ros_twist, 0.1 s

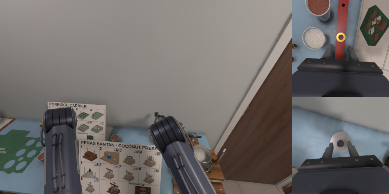R 623 -5 67, 34 12 -93, 34 -94 0, 46. L 468 577 36, -1 34 -94, 100 3 0, 47. Base. Camera 61 11 802, 80 8 -59, 10 -100 0

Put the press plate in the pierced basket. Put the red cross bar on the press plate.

right_twist: {linear: {x: 0.021, y: 0.006, z: -0.053}, angular: {x: 0.00, y: 0.00, z: 0.00}}
right_gripper: {position: 0.046}
left_twist: {linear: {x: -0.005, y: 0.019, z: -0.051}, angular: {x: 0.00, y: 0.00, z: 0.00}}
left_gripper: {position: 0.047}
cmd_vel: {linear: {x: 0.000, y: 0.000}, angular: {z: 0.00}}
